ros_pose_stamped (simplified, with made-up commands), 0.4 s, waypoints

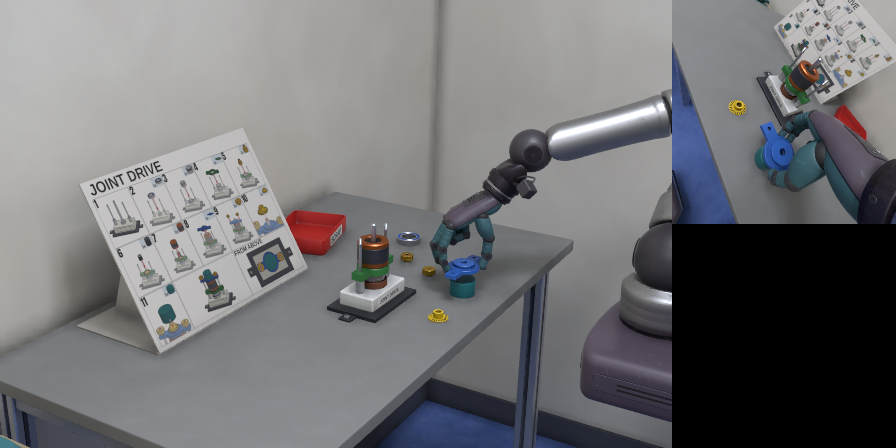R 435 -47 60, 0 0 -100, 82 57 0, 51, tips 15 14 124, 24 80 125, 6 80 125, -10 43 55, -22 42 51. Base. Camera -253 1469 749, 50 -79 -35, -84 -54 0
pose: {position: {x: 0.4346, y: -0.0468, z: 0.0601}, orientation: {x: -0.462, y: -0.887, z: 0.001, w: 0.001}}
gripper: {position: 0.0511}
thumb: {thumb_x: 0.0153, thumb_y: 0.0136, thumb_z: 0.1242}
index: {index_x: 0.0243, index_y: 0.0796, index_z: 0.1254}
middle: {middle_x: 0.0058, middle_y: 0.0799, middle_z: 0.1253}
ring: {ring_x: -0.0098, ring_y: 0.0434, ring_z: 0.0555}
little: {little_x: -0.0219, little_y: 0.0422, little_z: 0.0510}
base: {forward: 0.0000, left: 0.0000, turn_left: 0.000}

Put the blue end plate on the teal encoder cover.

pose: {position: {x: 0.4336, y: -0.0470, z: 0.0433}, orientation: {x: -0.462, y: -0.887, z: 0.002, w: 0.001}}
gripper: {position: 0.0365}
thumb: {thumb_x: 0.0162, thumb_y: 0.0286, thumb_z: 0.1222}
index: {index_x: 0.0235, index_y: 0.0724, index_z: 0.1246}
middle: {middle_x: 0.0057, middle_y: 0.0721, middle_z: 0.1239}
ring: {ring_x: -0.0099, ring_y: 0.0436, ring_z: 0.0552}
little: {little_x: -0.0214, little_y: 0.0417, little_z: 0.0511}
base: {forward: -0.0002, left: 0.0000, turn_left: 0.000}
